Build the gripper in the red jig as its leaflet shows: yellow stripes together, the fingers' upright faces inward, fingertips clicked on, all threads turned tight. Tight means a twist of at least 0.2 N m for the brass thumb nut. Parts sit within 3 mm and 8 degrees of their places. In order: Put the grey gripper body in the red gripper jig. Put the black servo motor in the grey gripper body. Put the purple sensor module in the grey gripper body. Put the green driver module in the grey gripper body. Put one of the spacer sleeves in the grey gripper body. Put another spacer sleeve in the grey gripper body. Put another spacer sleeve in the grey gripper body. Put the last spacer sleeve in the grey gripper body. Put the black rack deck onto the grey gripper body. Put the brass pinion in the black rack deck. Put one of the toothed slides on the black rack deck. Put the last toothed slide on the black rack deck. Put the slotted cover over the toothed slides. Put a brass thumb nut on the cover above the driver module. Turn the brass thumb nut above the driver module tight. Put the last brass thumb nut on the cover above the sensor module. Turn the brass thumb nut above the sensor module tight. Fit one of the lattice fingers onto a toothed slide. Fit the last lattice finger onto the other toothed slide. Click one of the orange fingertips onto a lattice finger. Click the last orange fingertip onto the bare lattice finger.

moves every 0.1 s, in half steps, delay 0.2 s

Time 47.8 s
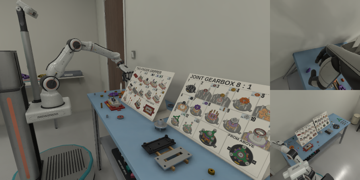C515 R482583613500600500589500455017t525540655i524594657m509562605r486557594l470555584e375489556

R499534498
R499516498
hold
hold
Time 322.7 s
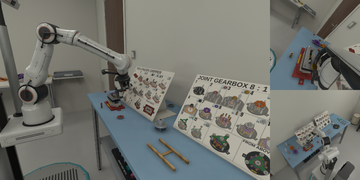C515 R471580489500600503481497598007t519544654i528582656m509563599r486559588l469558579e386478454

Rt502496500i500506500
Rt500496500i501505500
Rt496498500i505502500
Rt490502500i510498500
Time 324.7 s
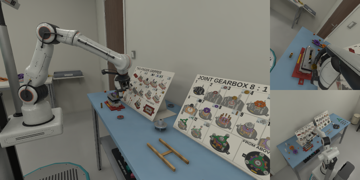C515 R471580489500600503481497598007t520544655i528582656m509563599r486559588l469558579e386479454

Rt502496500i500506500
Rt498497500i503504500
Rt492500500i508500500
Rt487504500i512496500
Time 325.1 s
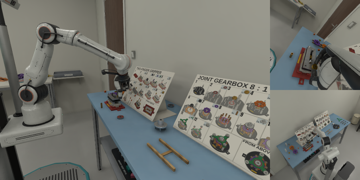C515 R471581489500600503481497598013t524540655i526586656m509563599r486559588l469558579e386479454

Rt487506500i511494500
Rt493507499i506494499
Rt501508499i500493499
Rt506509498i496491497
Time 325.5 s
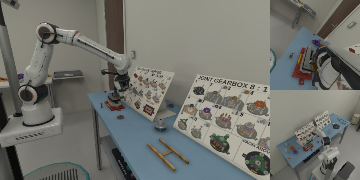C515 R471581489500600503481497598009t511543655i538584656m509563599r486559588l469558579e386478454

Rt506508498i494491497
Rt506505499i495494498
Rt507504499
Rt508504498i495495497
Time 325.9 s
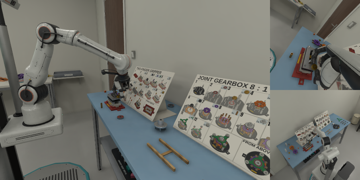C515 R471581489500600503481497598001t510549654i538578656m509563599r486559588l469558579e386478454

Rt510504498i495496497
Rt510504497i494496496
Rt510505497i494495496
Rt510506497i495495497
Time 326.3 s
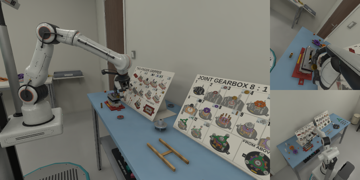C515 R471581489500600503481497598004t513547655i534580657m509563599r486559588l469558579e386478455

Rt509507497i497495497
hold
Rt503498500i498503500
Rt502495500i499506501
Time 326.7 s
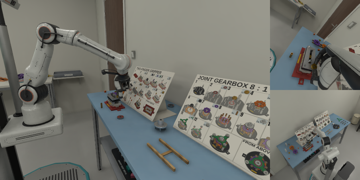C515 R471581489500600503481497598007t521544654i527582656m509563599r486559588l469558579e386479454

Rt500495500i501505501
Rt495499500i506502500
Rt489503500i511498500
Rt486506500i512495500
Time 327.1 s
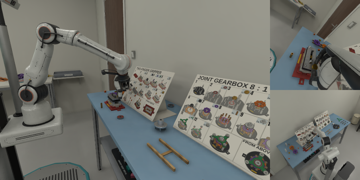C515 R471581489500600503481497598014t524540654i526587657m509563599r486559588l469558579e386479454

Rt490506500i508494500
Rt498507500i502493499
Rt504508499i497491498
Rt507509498i495491497
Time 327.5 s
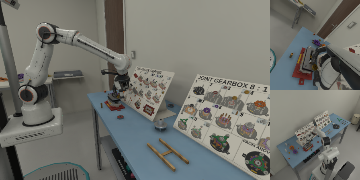C515 R471581489500600503481497598007t509544654i540583657m509563599r486559588l469558579e386478454

Rt507506498
Ri495495497
Rt508504498i495495497
Rt508504498i494495497
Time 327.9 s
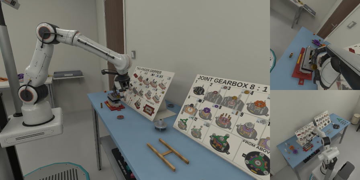C515 R471581489500600503481497598001t511549655i538578656m509563599r486559588l469558579e386478454

Rt510504497i494496496
Rt510505497i494495496
Rt510506497i495495497
Rt509507497i496495497
